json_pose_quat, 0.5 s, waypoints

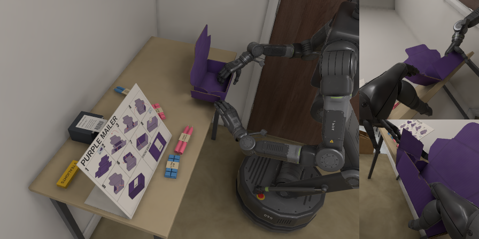R 447 -43 787, 14 23 -96, 59 77 26, 73, tips 15 1 124, 21 92 125, 4 86 125, -13 93 121, -28 94 107. L 369 220 817, 69 -50 -53, -43 31 -85, 96, tips 15 12 123, 21 -101 125, 4 -103 126, -13 -106 122, -28 -104 102. Base. Camera 92 1179 1769, 33 -62 -71, -88 -48 1
{"right": {"position": [0.447, -0.043, 0.787], "rotation": [0.029, 0.316, 0.939, 0.130], "gripper": 0.073, "thumb": [0.015, 0.001, 0.124], "index": [0.021, 0.092, 0.125], "middle": [0.004, 0.086, 0.125], "ring": [-0.013, 0.093, 0.121], "little": [-0.028, 0.094, 0.107]}, "left": {"position": [0.369, 0.220, 0.817], "rotation": [0.220, -0.396, 0.779, -0.435], "gripper": 0.096, "thumb": [0.015, 0.012, 0.123], "index": [0.021, -0.101, 0.125], "middle": [0.004, -0.103, 0.126], "ring": [-0.013, -0.106, 0.122], "little": [-0.028, -0.104, 0.102]}, "base": [0.000, 0.000, 0.000]}

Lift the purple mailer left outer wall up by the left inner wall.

{"right": {"position": [0.443, -0.044, 0.770], "rotation": [0.011, 0.317, 0.942, 0.107], "gripper": 0.080, "middle": [0.003, 0.100, 0.128], "ring": [-0.013, 0.093, 0.122], "little": [-0.028, 0.094, 0.108]}, "left": {"position": [0.371, 0.220, 0.816], "rotation": [0.218, -0.396, 0.780, -0.432], "index": [0.018, -0.091, 0.127], "middle": [0.008, -0.115, 0.123], "ring": [-0.013, -0.107, 0.122]}, "base": [0.000, -0.001, 0.000]}
